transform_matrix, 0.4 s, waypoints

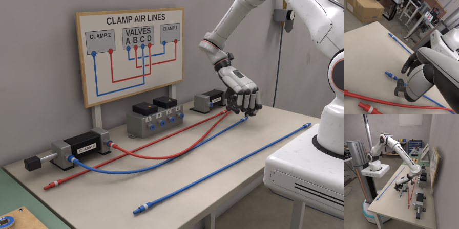R 508 -242 29, -1 1 -100, -100 -4 1, 10, tips 25 44 155, 25 89 157, 9 62 105, -14 57 93, -30 55 85. Base. Camera -125 802 473, 65 -68 -34, -72 -69 -1
matrix: 0.036 -0.999 -0.007 0.508 -0.999 -0.036 0.013 -0.242 -0.014 0.006 -1.000 0.029; gripper: 0.010; thumb: 0.025 0.044 0.155; index: 0.025 0.089 0.157; middle: 0.009 0.062 0.105; ring: -0.014 0.057 0.093; little: -0.030 0.055 0.085
base: 0.000 0.000 0.000

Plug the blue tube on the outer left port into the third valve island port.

matrix: 0.036 -0.999 -0.007 0.510 -0.999 -0.036 0.014 -0.240 -0.014 0.006 -1.000 -0.005; index: 0.024 0.089 0.156; middle: 0.009 0.062 0.106
